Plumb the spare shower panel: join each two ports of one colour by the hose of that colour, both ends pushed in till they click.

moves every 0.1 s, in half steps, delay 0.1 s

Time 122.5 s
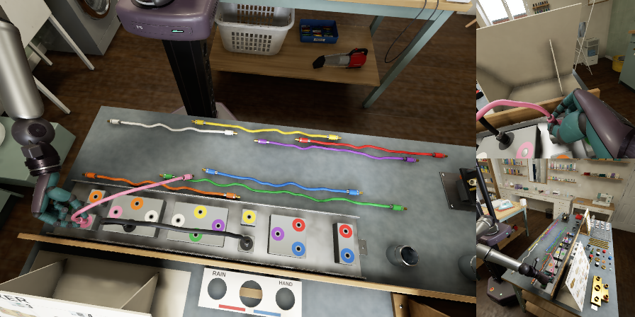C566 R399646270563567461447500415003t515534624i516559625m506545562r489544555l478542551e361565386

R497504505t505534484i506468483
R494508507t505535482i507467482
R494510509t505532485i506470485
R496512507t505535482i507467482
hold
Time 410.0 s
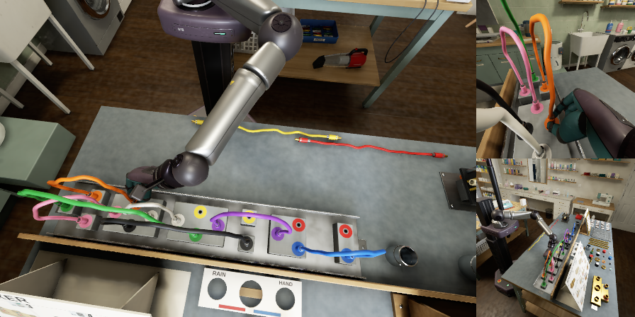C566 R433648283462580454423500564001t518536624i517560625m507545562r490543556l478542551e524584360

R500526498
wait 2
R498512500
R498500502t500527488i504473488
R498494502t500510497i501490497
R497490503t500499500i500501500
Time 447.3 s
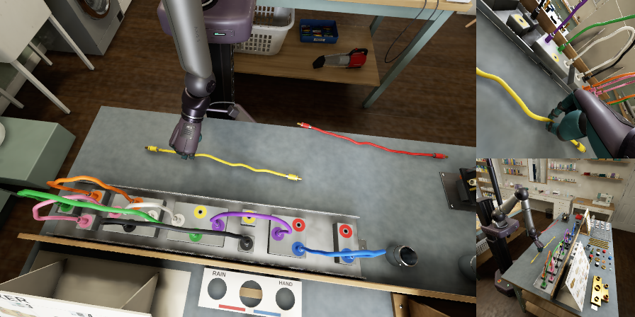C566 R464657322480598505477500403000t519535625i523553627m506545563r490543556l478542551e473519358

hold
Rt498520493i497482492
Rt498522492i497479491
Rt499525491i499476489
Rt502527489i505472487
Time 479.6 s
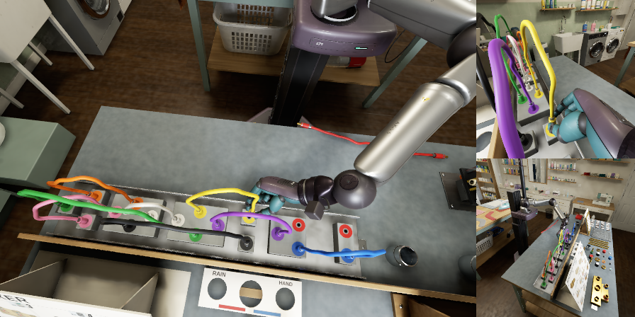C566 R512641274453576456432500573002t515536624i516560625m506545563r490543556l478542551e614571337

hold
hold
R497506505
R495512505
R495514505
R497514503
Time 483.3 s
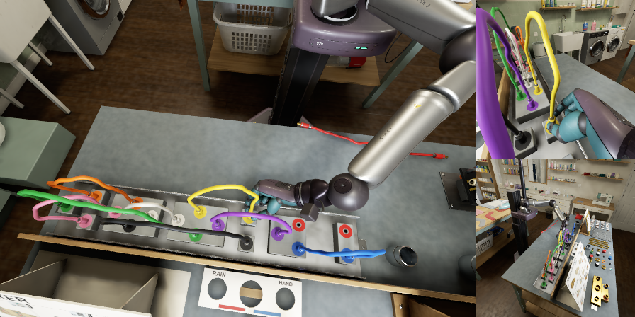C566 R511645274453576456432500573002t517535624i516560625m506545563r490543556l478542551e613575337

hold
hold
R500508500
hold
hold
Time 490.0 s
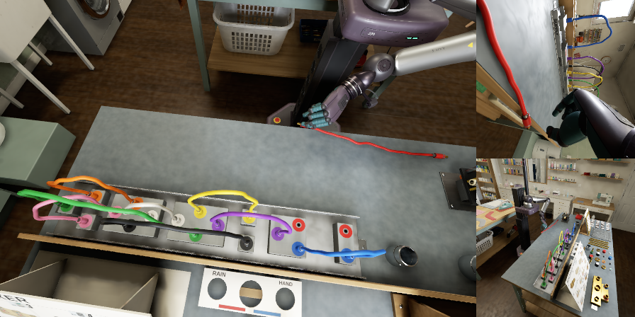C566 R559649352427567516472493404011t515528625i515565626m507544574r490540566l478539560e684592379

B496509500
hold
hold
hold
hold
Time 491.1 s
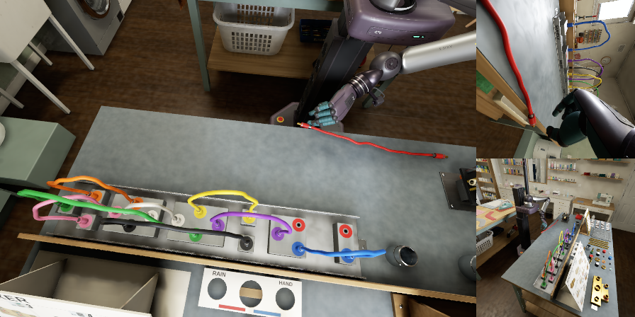C566 R563650353427567516472493404011t515528625i515565626m507544574r490540566l478539560e690592381

Re480434454
Re480430454
R500500502e470430454
Re470430454
Re459428454
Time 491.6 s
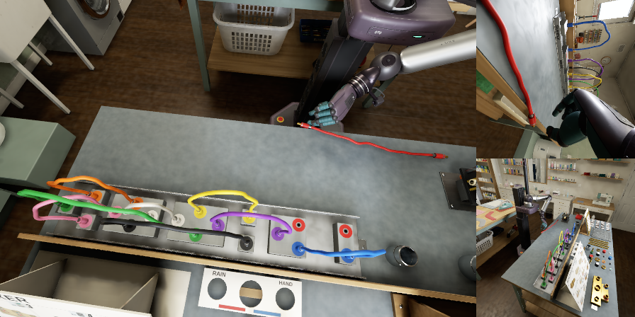C566 R563650353427567516472493404011t515528625i515565626m507544574r490540566l478539560e686579372

R499504504496502501500e471450467
R500510508487504501500e490496490
R501518513479506501500
R501522515470508503500
R501526515464512504500
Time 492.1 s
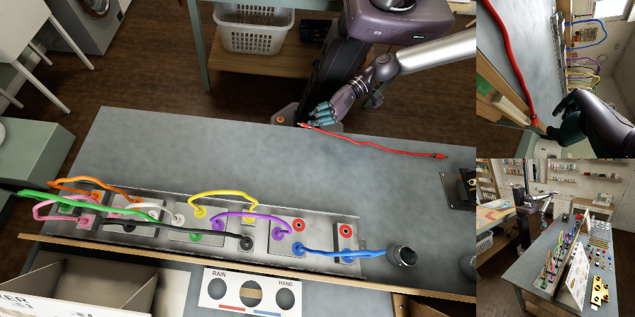C566 R563651354427567514470487405011t515528625i515565626m507544574r490540566l478539560e682573367

R501528513460512503500
R500528510460512503500
R498528508464512504500e523580559
R498530502473510502500e515560542
R497532495484506500500e496530507
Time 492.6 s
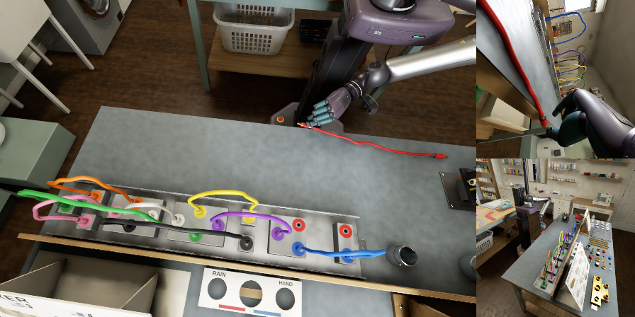C566 R563657355426567501463461416011t515528625i515565626m507544574r490540566l478539560e687591377

R495528493e486508482
Re488500483
hold
hold
Rt500502500i500498500
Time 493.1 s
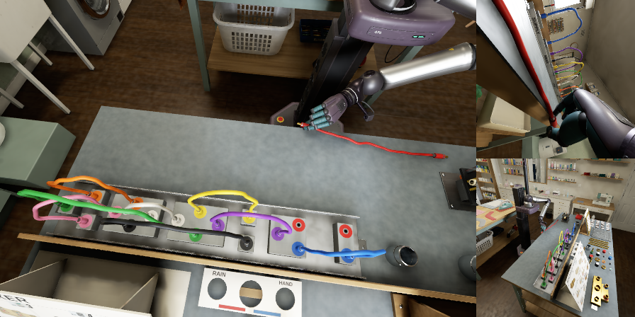C566 R563662354426567498461455420011t515528625i515565626m507544574r490540566l478539560e686595377

Rt500506500i500494500
hold
Rt500506500i501493500
Rt500501499i500497499
Rt501513496i502486495m500499498r500500499l501500499
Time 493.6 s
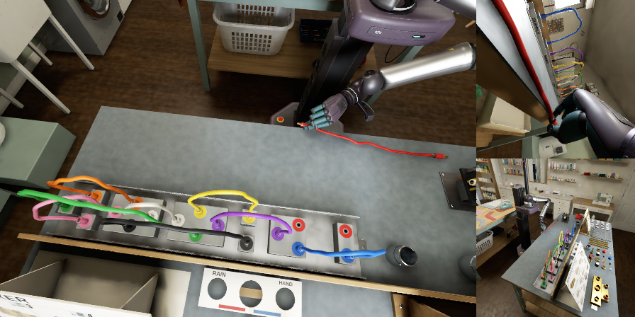C566 R563662354426567498461455419005t515533625i515561626m507544574r490540566l478539560e686595377

Rt503524490i505475489m500500497r500500497l501500497
Rt504531487i506469485
Rt504529487i506470485m500500497r500500497l501500497
Ri506469485m500500497r500500497l501500497
Rm500500497
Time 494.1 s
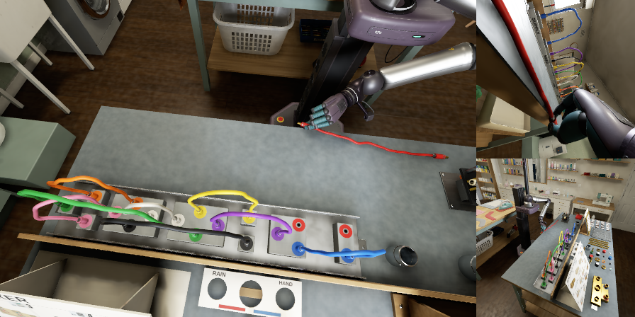C566 R563662354426567498461455420001t515535624i516559626m507544571r490540563l479539556e686595377

Rm500500497r500500497l500500498
Rm500500497r500500497l500500498
hold
Rm500500497r500501497l500501498
hold
Rm500500497
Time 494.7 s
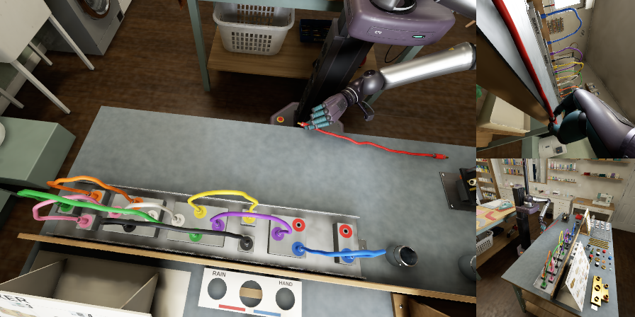C566 R563662354426567498461455420001t515536624i516560626m507544565r491541558l479540552e686595377

hold
Rm500501498r499501499l500501499
R498484502t505532484i507465480
R496458499t505533483i507464479r499501499
R480430487r500502499l500501500
R455416471i507464480
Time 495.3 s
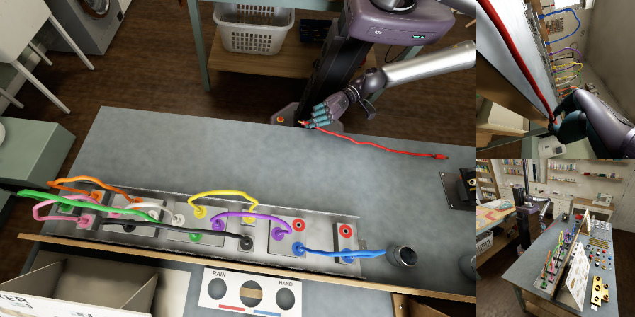C566 R563658354426567498461455419002t515535624i516559625m507545563r490542556l478541551e686593376

R427428450t506534483
R404450435
R392472424
R387482421
R387486421498500502500
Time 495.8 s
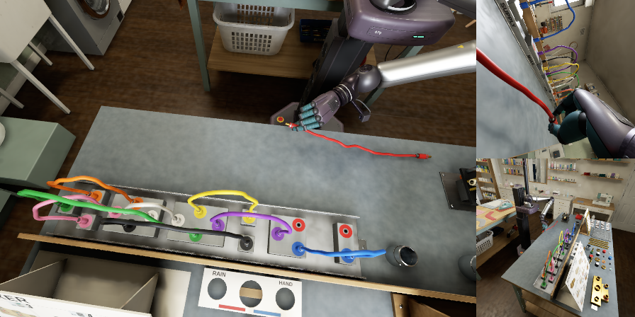C566 R546646341426567499461456419002t514535624i516559625m507545563r490543556l478542551e672582359

R387486419
R387486419
R387486419
R387488419
R387488419e397494468
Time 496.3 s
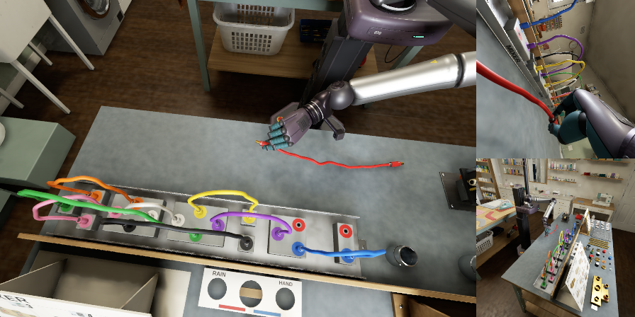C566 R521643323426567499461455420002t514535624i516559625m507545563r490543556l478542551e649580345

R387486419t508534483e393502475
R389486419
R397488413
R407488407
R444490413504492493500
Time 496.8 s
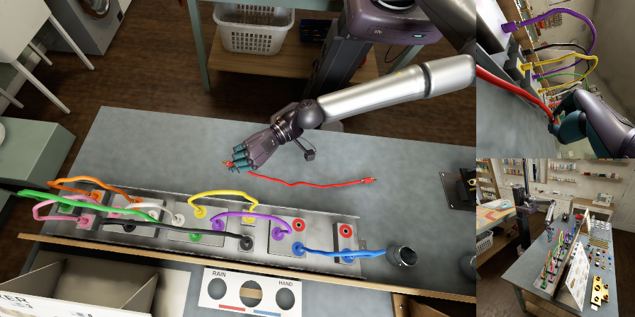C566 R497641304426567499461455420002t515535624i516559625m507545563r490543556l478542551e625579339

R490492428510480484500
R529494447516468477500
R543494463519462471500
R545494473517458469500
R542494479512458468500e399378549
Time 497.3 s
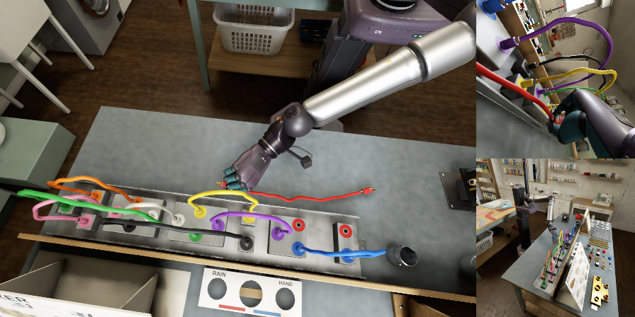C566 R497640291436576494471468410002t515535624i516559625m507545563r490543556l478542551e608562339

R541494483499458467500
R538494486487458466500
R535494490480462463500
R535498492476464462500
R533500489477470458500
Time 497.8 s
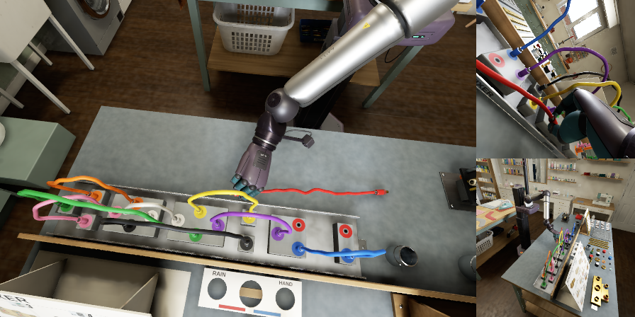C566 R505639287460588474492469405002t515535624i516559625m507545563r490543556l478542551e588543349

R531500489478478452500
R529500488481488448500
R529500488483498447500
R532500487488506446500t508535482i507465480
R532500487490514446500
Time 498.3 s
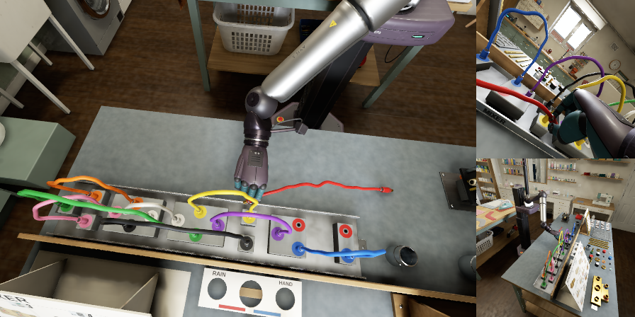C566 R513639283496591458489458410002t515535624i516559625m507545563r490543556l478542551e574544356

R532498487492520447500
R532500487495522450500
R532500487497524450500
R532500485499526451500
R535500483501526451500
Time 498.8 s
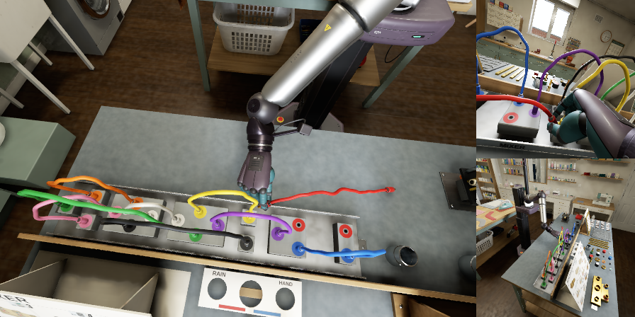C566 R521640280523585453460464416002t517535624i516559625m507545562r490543556l478542551e571544357

R537498484503526451500
R541498483505526452500
R541500481507528450500
R550502477508526455500e525490489
R560502473509522461500
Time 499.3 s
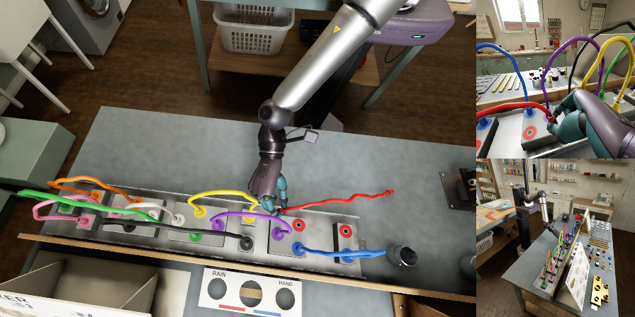C566 R530639275543574448435486426002t517535624i516558625m507545562r490543556l478542551e572542358

R564504472506516473500
R559510475
R543512483501504494500
R525508491
hold
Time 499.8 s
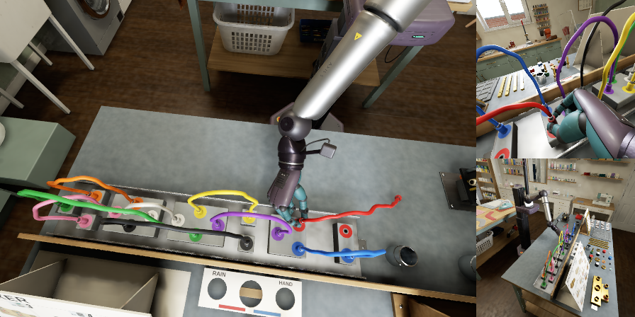C566 R541641270549569447427500432002t517535624i516558625m507545562r490543556l478542551e578541355

hold
hold
hold
hold
Rt505535482i507466481
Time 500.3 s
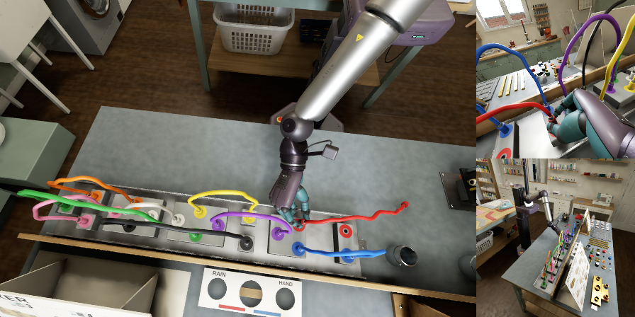C566 R542642269549569447427500432002t517534624i516558625m507545562r490543556l478542551e578541354

R502496502
hold
hold
hold
hold
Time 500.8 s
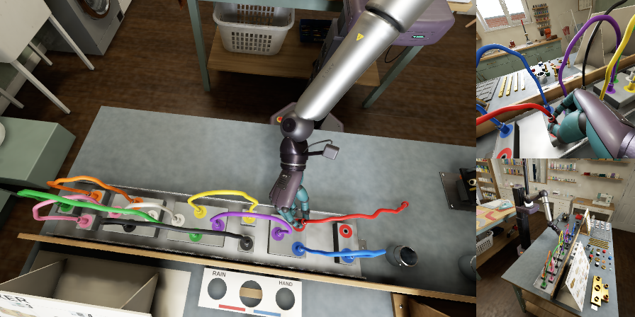C566 R542641269549569447427500432002t515535624i516558625m507545562r490543556l478542551e578541355

hold
hold
hold
hold
hold
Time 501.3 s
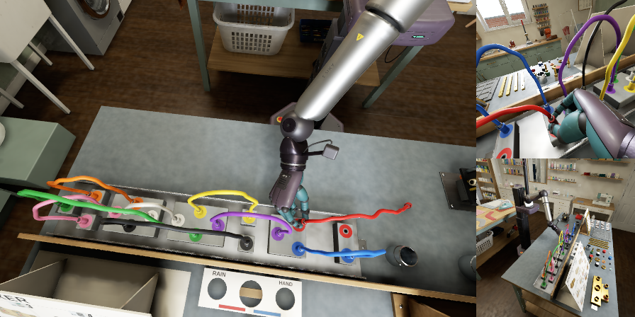C566 R542641269549569447427500432002t514535624i516558625m507545562r490543556l478542551e578541355

hold
hold
hold
Rt510535482
hold
